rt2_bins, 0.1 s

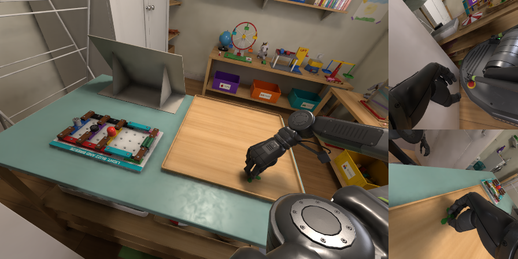R 184 -484 784, 0 0 -100, 37 93 0, 5, tips 15 37 124, 24 57 125, 6 56 125, -10 40 62, -21 39 56. L 23 255 439, 5 -16 -99, -84 53 -13, 31, tips 15 -23 124, 21 -70 126, 4 -70 125, -12 -71 122, -28 -73 109. Base. Head -45 34. Camera 150 -64 1246, 47 -59 -66, -69 -71 14

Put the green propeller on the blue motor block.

0 128 128 130 128 128 128 255 128 128 128 128 128 128 128 128 128 128 128 127 128 128 128 128 128 128 128 128 128 173 128 128 128 128 128 128 128 128 128 128 128 128 128 128 128 128 128 128 128 128
